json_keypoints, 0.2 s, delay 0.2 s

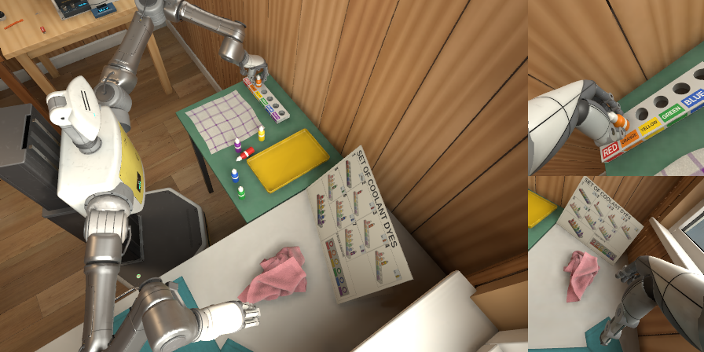R 377 -559 233, 0 0 -100, 100 0 0, 104, tips 9 -10 133, 25 112 135, 7 113 135, -11 113 131. L 648 376 56, 0 0 -100, -94 -34 0, 20, tips 15 -32 134, 26 -69 136, 6 -67 135, -11 -47 60. Base. Camera 444 -666 1154, 10 46 -88, 98 -22 0
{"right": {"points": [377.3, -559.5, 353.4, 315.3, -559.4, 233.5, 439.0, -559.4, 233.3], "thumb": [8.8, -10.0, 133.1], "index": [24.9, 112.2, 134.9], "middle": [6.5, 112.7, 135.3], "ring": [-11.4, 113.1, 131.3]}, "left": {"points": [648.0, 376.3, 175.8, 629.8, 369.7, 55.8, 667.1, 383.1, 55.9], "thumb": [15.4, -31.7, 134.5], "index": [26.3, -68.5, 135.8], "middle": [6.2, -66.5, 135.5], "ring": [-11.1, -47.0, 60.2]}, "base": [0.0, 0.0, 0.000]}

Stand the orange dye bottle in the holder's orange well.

{"right": {"points": [377.2, -559.4, 353.4, 315.2, -559.3, 233.4, 438.9, -559.3, 233.3]}, "left": {"points": [647.8, 376.4, 175.2, 627.6, 369.1, 55.1, 669.0, 383.9, 55.2], "thumb": [14.8, -29.0, 134.4], "index": [26.2, -71.9, 135.7], "middle": [6.2, -69.9, 135.4], "ring": [-11.1, -47.1, 60.2]}}
